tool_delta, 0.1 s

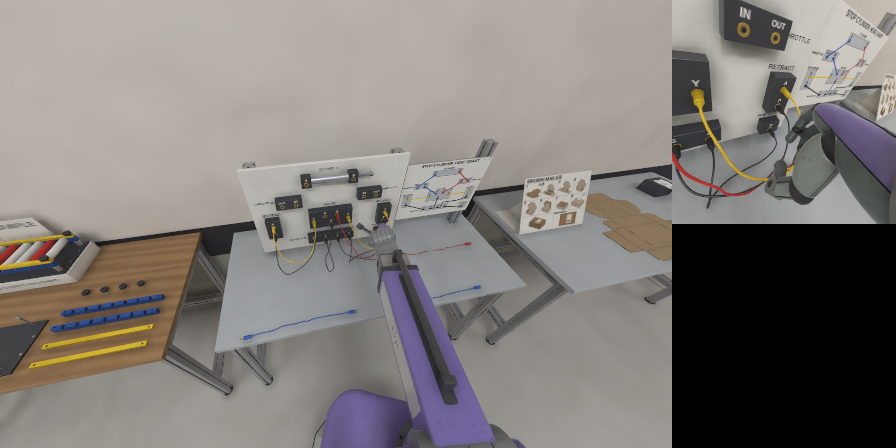R 165 707 637, -22 93 30, 62 -10 78, 12, tips 17 26 104, 17 69 105, 6 37 86, -9 31 78, -18 32 70. Base. Camera 920, 0 70 72, 100 0 0

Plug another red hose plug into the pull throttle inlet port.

R462521508508500483499t500499500i500500500m500500500r500500499l501500500 B500500500
